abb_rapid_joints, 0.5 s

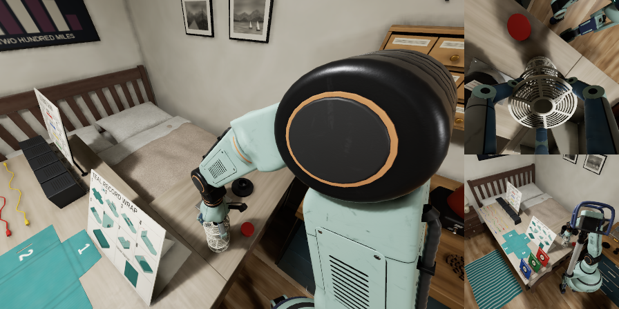R joints -21 12 125 -4 39 -102, 330 132 138, -5 -1 -100, -58 81 2, 53, tips 0 -36 145, 29 17 145, -29 16 145. Torso joints 280. Base. Camera 51 181 719, 70 -26 -66, -35 -94 0
MoveAbsJ [-20.9,12.1,125.2,-3.7,38.6,-101.7], vmax, fine, tool0;
g_MoveTo 52.8;
Set_thumb [0.0,-36.4,145.2];
Set_index [28.8,16.9,144.9];
Set_middle [-29.1,16.3,144.9];
Set_torso [280.5];
Set_base [0.0,0.0,0.0];

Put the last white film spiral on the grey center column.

MoveAbsJ [-20.8,13.6,125.7,-3.9,36.6,-101.5], vmax, fine, tool0;
g_MoveTo 38.1;
Set_thumb [0.0,-26.9,143.4];
Set_index [14.9,10.2,141.7];
Set_middle [-16.2,9.8,141.7];
Set_base [-0.1,0.1,0.0];
